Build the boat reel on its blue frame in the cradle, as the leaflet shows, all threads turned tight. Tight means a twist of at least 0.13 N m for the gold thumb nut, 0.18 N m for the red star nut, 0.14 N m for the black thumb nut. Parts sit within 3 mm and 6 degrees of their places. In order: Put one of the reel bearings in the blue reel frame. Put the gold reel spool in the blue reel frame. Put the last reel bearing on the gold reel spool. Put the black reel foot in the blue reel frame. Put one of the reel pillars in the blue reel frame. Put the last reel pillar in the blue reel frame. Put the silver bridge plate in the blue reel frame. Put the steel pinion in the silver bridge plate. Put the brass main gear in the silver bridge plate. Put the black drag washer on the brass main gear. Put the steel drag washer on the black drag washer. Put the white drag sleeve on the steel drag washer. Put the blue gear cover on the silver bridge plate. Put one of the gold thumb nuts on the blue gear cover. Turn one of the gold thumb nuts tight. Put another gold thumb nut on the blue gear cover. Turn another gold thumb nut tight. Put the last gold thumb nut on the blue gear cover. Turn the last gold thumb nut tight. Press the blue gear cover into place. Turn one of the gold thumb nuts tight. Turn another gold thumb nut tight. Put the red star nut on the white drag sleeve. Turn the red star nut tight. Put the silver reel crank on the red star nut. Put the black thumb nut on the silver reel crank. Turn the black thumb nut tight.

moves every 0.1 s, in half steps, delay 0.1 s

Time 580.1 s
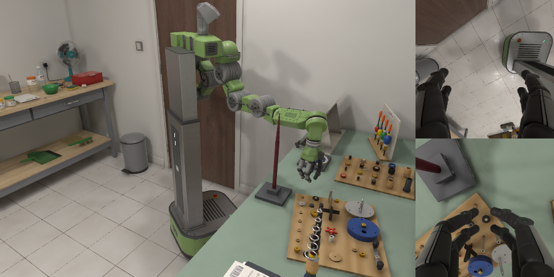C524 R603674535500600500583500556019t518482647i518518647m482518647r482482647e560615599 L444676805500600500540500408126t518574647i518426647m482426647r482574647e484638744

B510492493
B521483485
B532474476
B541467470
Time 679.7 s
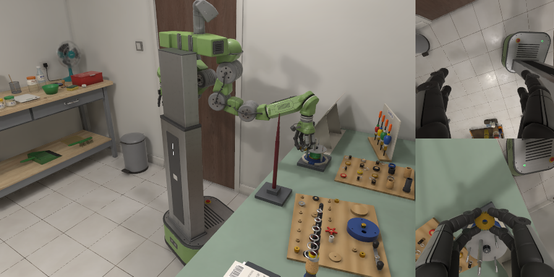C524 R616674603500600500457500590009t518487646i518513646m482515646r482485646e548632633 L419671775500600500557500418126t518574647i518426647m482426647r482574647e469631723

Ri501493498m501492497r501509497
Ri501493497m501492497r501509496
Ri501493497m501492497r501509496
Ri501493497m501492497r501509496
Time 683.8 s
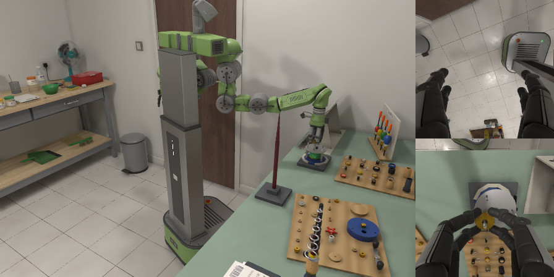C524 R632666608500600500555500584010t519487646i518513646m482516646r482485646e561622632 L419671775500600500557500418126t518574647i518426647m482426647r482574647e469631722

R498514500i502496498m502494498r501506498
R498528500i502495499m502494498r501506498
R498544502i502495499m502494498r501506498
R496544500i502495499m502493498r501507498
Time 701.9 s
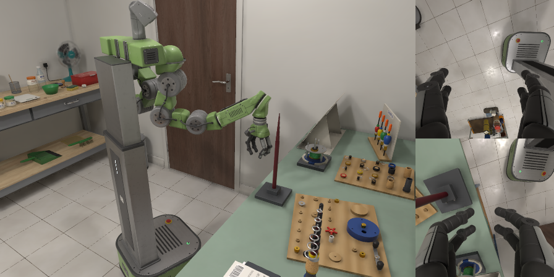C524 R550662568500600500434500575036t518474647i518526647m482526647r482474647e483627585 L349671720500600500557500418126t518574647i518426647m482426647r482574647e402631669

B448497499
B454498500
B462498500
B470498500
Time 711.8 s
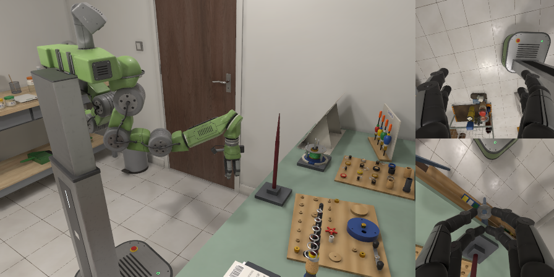C524 R523674547501600500488500599022t518481647i518519646m482507644r482493643e449630539 L301671650500600500569500427126t518574647i518426647m482426647r482574647e359631606

B546488506
B552486507
B556485508
B560484508
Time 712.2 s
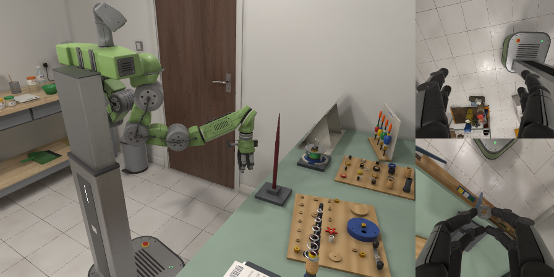C524 R539674559501600500486500599022t518481647i518519646m482507644r482493643e462630548 L315671659500600500570500428126t518574647i518426647m482426647r482574647e372631613

B562483509
B564483509
B564483509
B563484508
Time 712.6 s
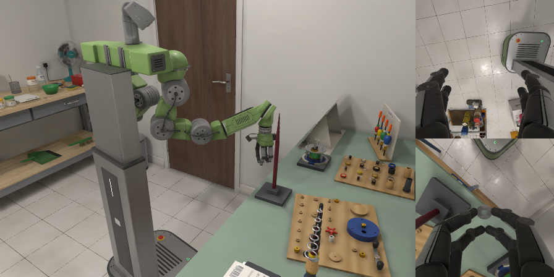C524 R563674576500600500484500599022t518481647i518519646m482507644r482493643e486630563 L337671670500600500572500430126t518574647i518426647m482426647r482574647e394631626

B560484508
B556485508
B551487507
B545489506
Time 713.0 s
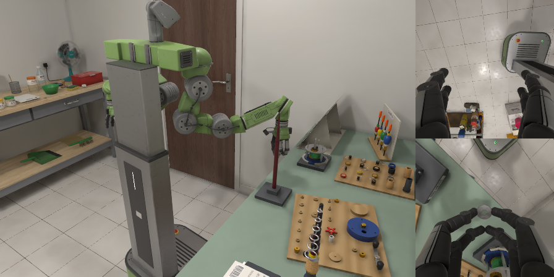C524 R585675593500600500481500598022t518481647i518519646m482507644r482493643e509630578 L357671682500600500573500432126t518574647i518426647m482426647r482574647e415631639

B537490505
B530491504
B522494503
B513497502
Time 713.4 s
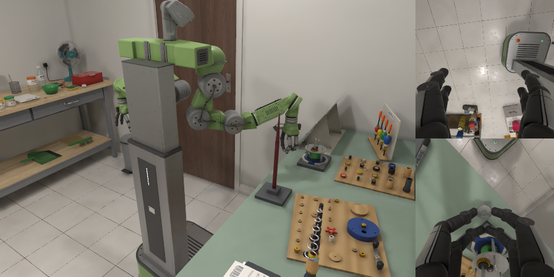C524 R598675603500600500480500598022t518481647i518519646m482507644r482493643e523630588 L369671689500600500574500433126t518574647i518426647m482426647r482574647e429631648

hold
hold
hold
hold
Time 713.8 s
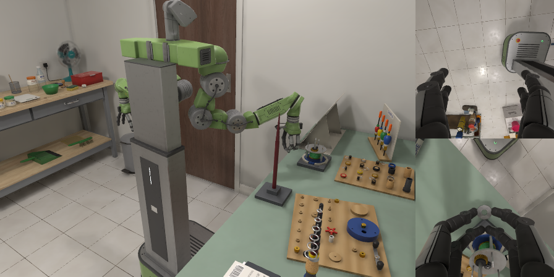C524 R599674604500600500480500598022t518481647i518519646m482507644r482493643e526630590 L369671689500600500574500433126t518574647i518426647m482426647r482574647e431631650

hold
R511474499500514500500e512490502
R522448497500530500500e530480504
R541440493500556500500e547466505 Le500502500
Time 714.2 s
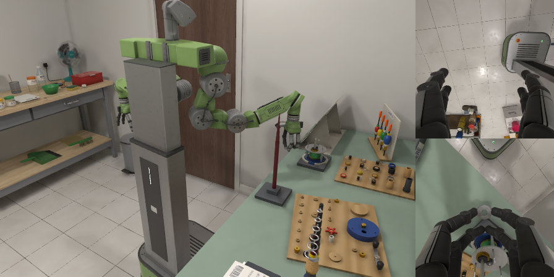C524 R601671604501600500486500599022t518481647i518519646m482507644r482493643e527629591 L370671690500600500574500433126t518574647i518426647m482426647r482574647e431631650

R554450489500580500500
R566454487500596500500
R572456487500604500500
R574456487500608500500
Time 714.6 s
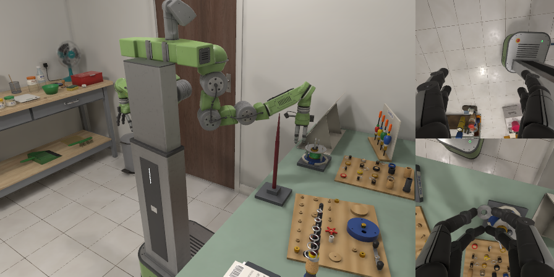C524 R613661602499600500543501590022t518481647i518519646m482507644r482493643e538620591 L370671689500600500574500433126t518574647i518426647m482426647r482574647e431631650

R573460489501606498500e568446500 Le500502500
R570474488499602497500e563470500
R563492488499594497500e558486498
R547512491501570498500e540500499
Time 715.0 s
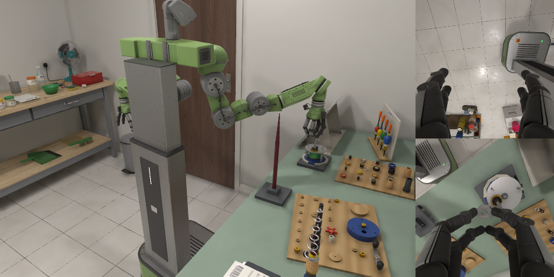C524 R630655600499600500596501529022t518481647i518519646m482507644r482493643e556608592 L370671690500600500574500433126t518574647i518426647m482426647r482574647e431631650

R530524493501544498500e523516500 Le500498500
R511522498499522497500
R502512501
R496506501
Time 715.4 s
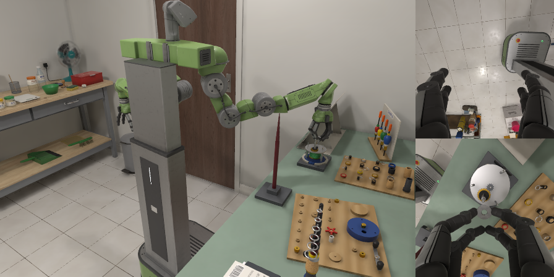C524 R634659599499600499600501509022t518481647i518519646m482507644r482493643e559610592 L370671689500600500574500433126t518574647i518426647m482426647r482574647e431631650

hold
R498498499501500498500
hold
R497498501
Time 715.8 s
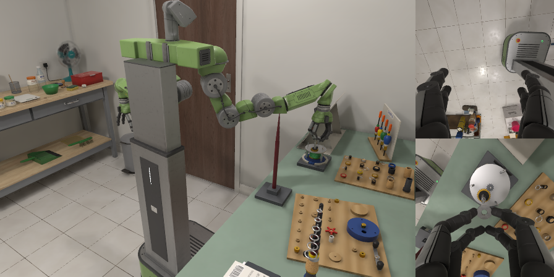C524 R634659599500600500600500509022t518481647i518519646m482507644r482493643e559611592 L370671689500600500574500433126t518574647i518426647m482426647r482574647e431631650

R497500509
R494500519
R495502521
R494502517
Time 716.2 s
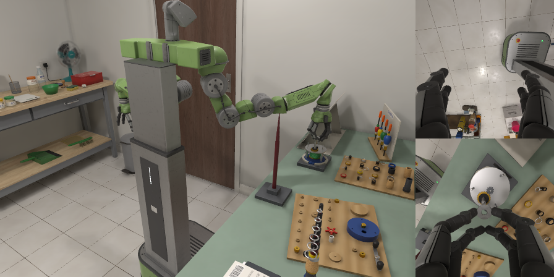C524 R634659602500600500600500509022t518481647i518519646m482507644r482493643e558611592 L370671689500600500574500433126t518574647i518426647m482426647r482574647e431631650

R497510508
R497518501
R498524499
R498524499
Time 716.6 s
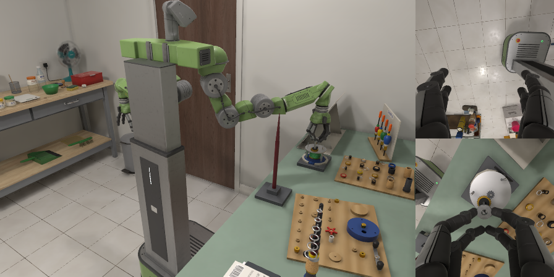C524 R633663603500600500600500509022t518481647i518519646m482507644r482493643e558612593 L370671690500600500574500433126t518574647i518426647m482426647r482574647e431631650

R498518499
R496512499
hold
hold
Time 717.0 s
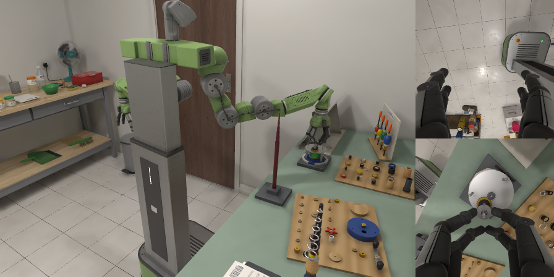C524 R633667603500600500600500509022t518481647i518519646m482507644r482493643e558615593 L370671690500600500574500433126t518574647i518426647m482426647r482574647e431631650

hold
R498508499
R498518499
R498530499
R498534499
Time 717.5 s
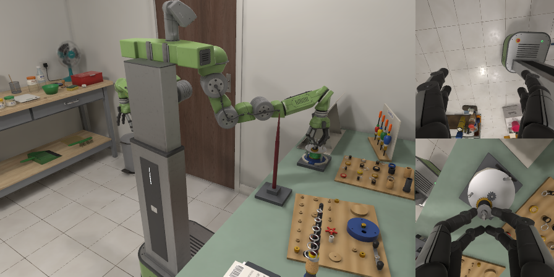C524 R633668603500600500600500509022t518481647i518519646m482507644r482493643e558616593 L370671690500600500574500433126t518574647i518426647m482426647r482574647e431631650

R498526499
R497514501t500506498i500493498
Rt500502499i500497499r500501500
Rt500499500i500501500m500501500r500499500
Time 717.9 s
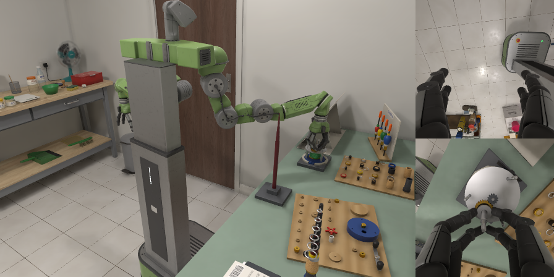C524 R634674603500600500600500509022t518481647i518519646m482507644r482493643e557618593 L370671690500600500574500433126t518574647i518426647m482426647r482574647e431631650

R498498499i500501500m500502500r500498500
Rt500498500i500502500m500503500r500497500
Rt500498500i500502500m500503500r500497500
Rt500494500i500505500m500508501r500491501
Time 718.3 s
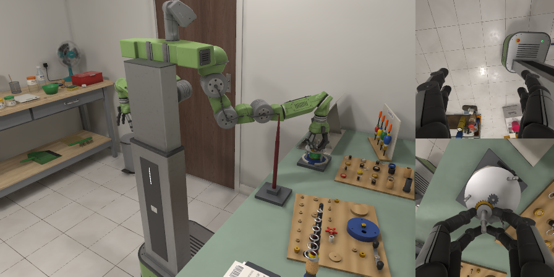C524 R633674604500600500600500509025t518479647i518521647m482509644r482491643e557619593 L370671690500600500574500433126t518574647i518426647m482426647r482574647e431631650

Rt500496500m500512502r500488502
Rt500498500i500503500m500512503r500488503
Rm500509502r500491502
hold
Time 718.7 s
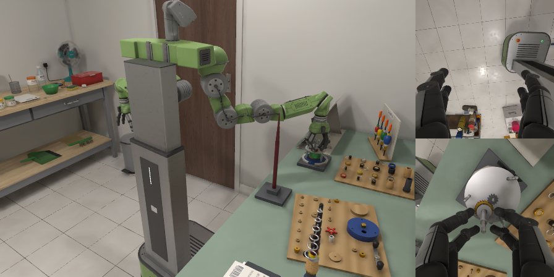C524 R633674604500600500600500509034t518475647i518525647m482521646r482479646e557619593 L370671690500600500574500433126t518574647i518426647m482426647r482574647e431631650

Rm500503501
hold
Rm500501500r500499500
hold
R498496499
R498484499
R498470499
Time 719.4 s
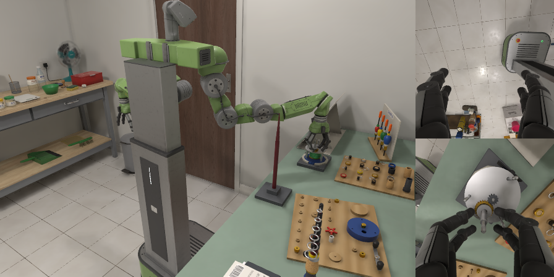C524 R633674604500600500600500509034t518475647i518525647m482524647r482475646e557619593 L370671690500600500574500433126t518574647i518426647m482426647r482574647e431631650

R498454499
R496442501500498500500t500504500i500497500m500497500r500502500
R489422501500488500500t500503499i500497499
R480412502502472501500t500506498i500491498m500492498r500507498
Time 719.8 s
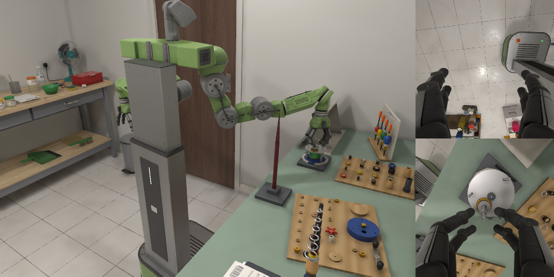C524 R633666604500600500600500509033t518476647i518525647m482524647r482475646e558614593 L370671689500600500574500433126t518574647i518426647m482426647r482574647e431631650

R466436505500448500500t500502500i500497500m500498500r500503500
R451472509500424500500t500503499i500497499m500497499r500503499
R441500512499410502500t500500501i500501501m500501501r500499501
R439512513499402502500r500500501e455540502
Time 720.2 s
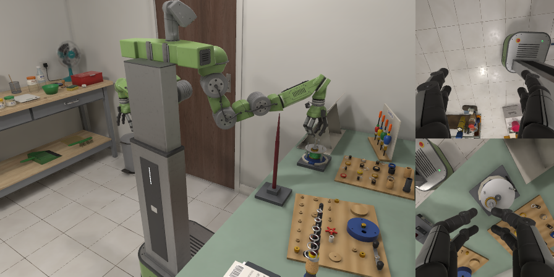C524 R627654605501600500591499542023t518480646i518519646m482519646r482480646e553610593 L370671689500600500574500433126t518574647i518426647m482426647r482574647e431631650

R437524510499400502500t500499501m500501501e453552501 Le497502501
R437534510499398502500
R437538512499398502500
R437540512500400500500
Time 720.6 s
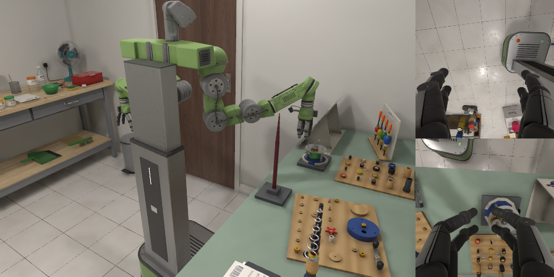C524 R615658607501600500541500591024t518480647i518520647m482520647r482479647e543620593 L370671690500600500574500433126t518574647i518426647m482426647r482574647e431631650

R439540511500406500500
R444544508499412502500e451534496
R459552507499434502500e458522494
R475554504499458502500e470520496
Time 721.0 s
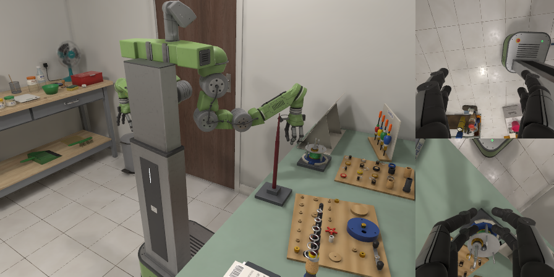C524 R602668609501600500468500595024t518480647i518520647m482520647r482480647e529630592 L370671690500600500574500433126t518574647i518426647m482426647r482574647e431631650

R487538502500480500500
hold
hold
hold
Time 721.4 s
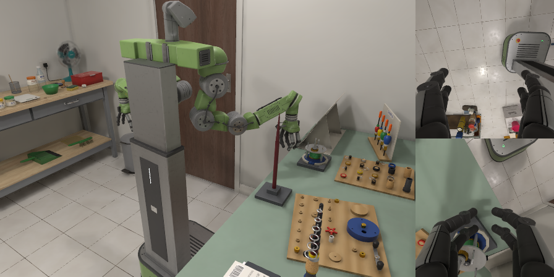C524 R599674610501600500456500590024t518480647i518520647m482520647r482480647e527633592 L370671690500600500574500433126t518574647i518426647m482426647r482574647e431631650

B498502497
B493509487
B485519473
R492494498500500500500 B477530458
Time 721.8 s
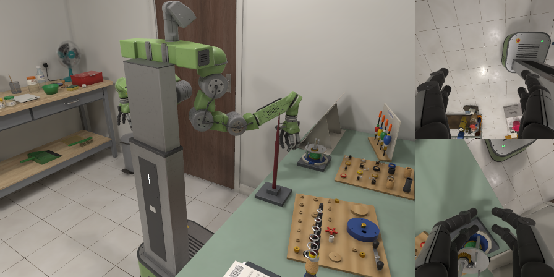C524 R596675605500600500460500592024t518480647i518520647m482520647r482480647e522633590 L370670693499600500572501430126t518574647i518426647m482426647r482574647e428632651

B471539446
B467546436
B463551429
B462554425
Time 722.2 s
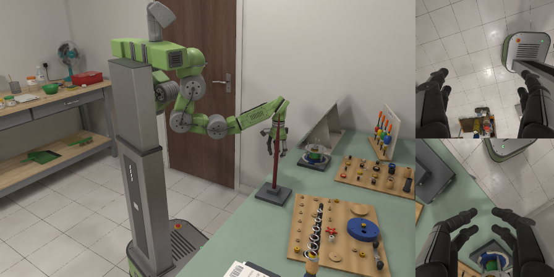C524 R574674585500600500474500597024t518480647i518520647m482520647r482480647e504632583 L363671706500600500561500421126t518574647i518426647m482426647r482574647e418632655

R502502502 B462554425
B463553427
B465549432
B469543440
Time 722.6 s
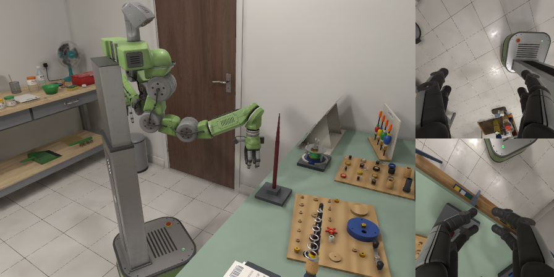C524 R540674564500600500495500600024t518480647i518520647m482520647r482480647e471633576 L360671727500600500542500409126t518574647i518426647m482426647r482574647e403632665

B474535450
B481526463
B488515477
B497504491
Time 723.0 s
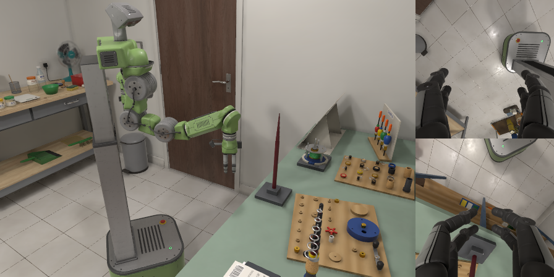C524 R517673555501600500508500600024t518480647i518520647m482520647r482480647e448633576 L360671741500600500530500405126t518574647i518426647m482426647r482574647e394631674

B506495495
L505496495 B515488492
B524481484
B532475478
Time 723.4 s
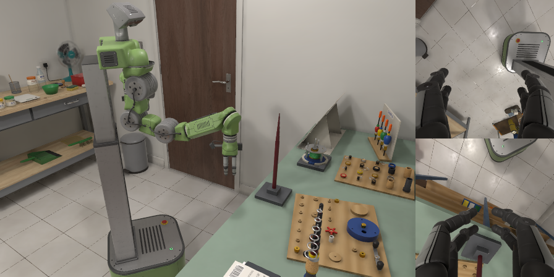C524 R521674548501600500512500599024t518480647i518520647m482520647r482480647e451633572 L370671739500600500527500404126t518574647i518426647m482426647r482574647e401631672

B539469473
B545464470
B550460467
B552457464
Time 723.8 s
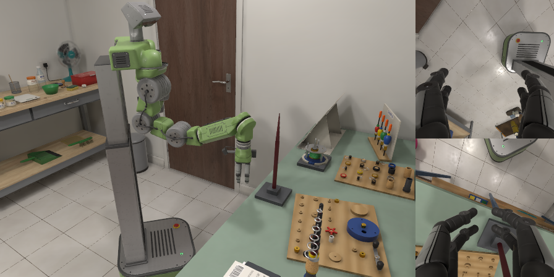C524 R533674532500600500519500598024t518480647i518520647m482520647r482480647e463633562 L397671733500600500520500402126t518574647i518426647m482426647r482574647e419631665

B553456463
B552457464
B550459466
B546462468
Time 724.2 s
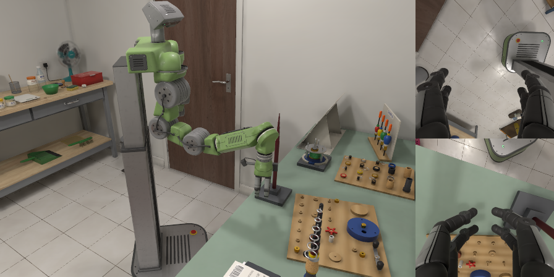C524 R549674505500600500529500596024t518480647i518520647m482520647r482480647e482633543 L435671719500600500509500400126t518574647i518426647m482426647r482574647e449631650

B542466472
B535472476
B527479482
B518486487
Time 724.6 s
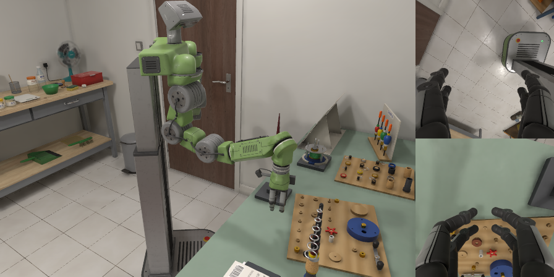C524 R560675482500600500537500593024t518480647i518520647m482520647r482480647e497633524 L464671705499600500501500400126t518574647i518426647m482426647r482574647e475631634

B509493494
hold
hold
hold
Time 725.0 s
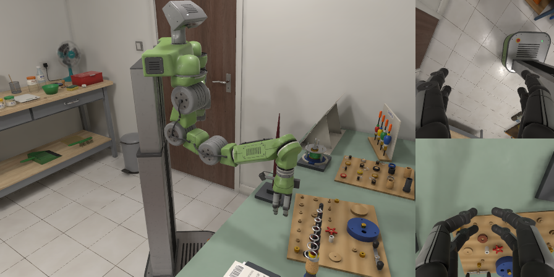C524 R560674480500600500538500593024t518480647i518520647m482520647r482480647e499632522 L466671704500600500500500400126t518574647i518426647m482426647r482574647e478632632

hold
hold
hold
hold
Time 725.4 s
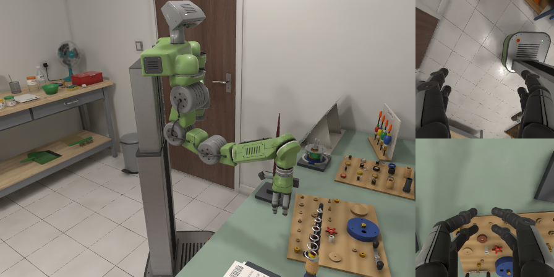C524 R561674480500600500538500593024t518480647i518520647m482520647r482480647e499633522 L467671704500600500500500400126t518574647i518426647m482426647r482574647e478632632

hold
hold
R513494495500506500500
R534492483500516500500
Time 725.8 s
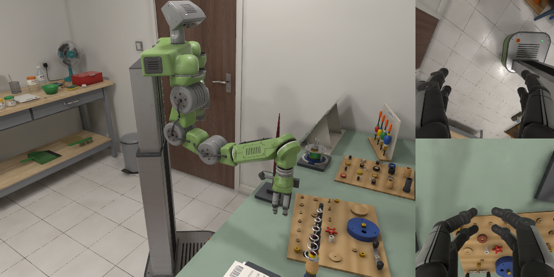C524 R561674480500600500539500592024t518480647i518520647m482520647r482480647e500632521 L466671704500600500500500400126t518574647i518426647m482426647r482574647e478632632

R566502467500530500500
R595514456500544500500
R615520447499552498500
R622522443499556498500
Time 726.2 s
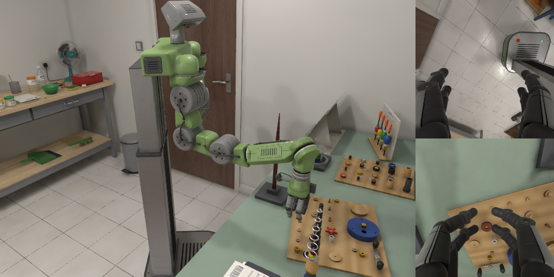C524 R579676471499600501563500577024t518480647i518520647m482520647r482480647e516627512 L466671704500600500500500400126t518574647i518426647m482426647r482574647e478631632

R615524447499554498500
R603524451498548497500
R578532463497538495500
R553538475495526496500
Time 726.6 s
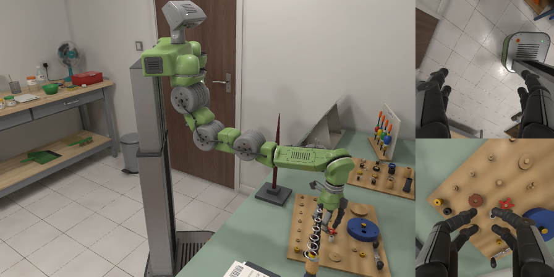C524 R599681462499600501584500554024t518480647i518520647m482520647r482480647e532619503 L467671704500600500500500400126t518574647i518426647m482426647r482574647e478631632

R525530488496514497500
R510512497
R500502500
hold
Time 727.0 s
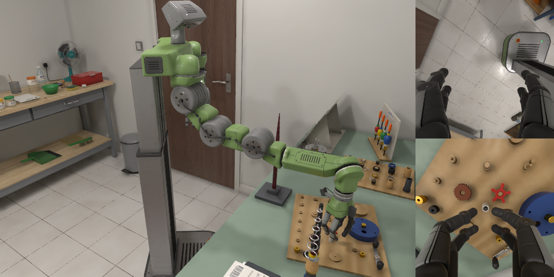C524 R605686460499600500589500546024t518480647i518520647m482520647r482480647e539615500 L467671704500600500500500400126t518574647i518426647m482426647r482574647e478631632

R498498501
hold
hold
R501498502
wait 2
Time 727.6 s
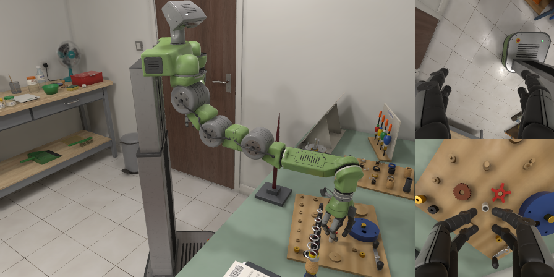C524 R605686460500600500589500546024t518480647i518520647m482520647r482480647e539616500 L467671704500600500500500400126t518574647i518426647m482426647r482574647e478631632

hold
R500506500e505486497
R502516499
R502524499
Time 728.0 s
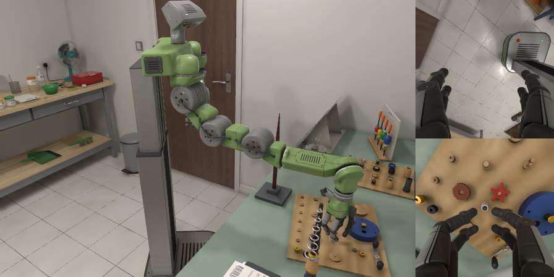C524 R605687460500600500589500546024t518480647i518520647m482520647r482480647e540614499 L467671704500600500500500400126t518574647i518426647m482426647r482574647e478631632

R498532501
R498526501
R498516501t500503500i500497500m500497500r500503500
R498506501t500505500i500495500m500495500r500505500
